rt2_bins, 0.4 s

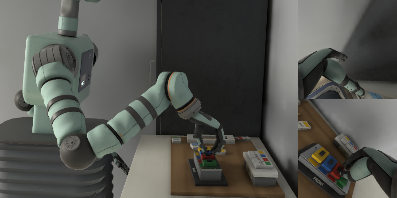R 504 -337 943, 2 0 -100, 100 7 2, 10, tips 13 30 103, 17 51 104, 4 53 105. L 200 215 673, 63 -58 -52, -28 -79 54, 81, tips 13 10 103, 18 -89 104, 3 -89 105. Base. Camera 417 -1433 1301, -7 98 -20, 100 7 0

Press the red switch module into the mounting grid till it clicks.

0 128 131 128 128 128 128 202 128 128 128 128 128 128 128 128 128 128 128 128 128 128 128 0 128 128 128 128 128 128 128 128 128 128 128 128
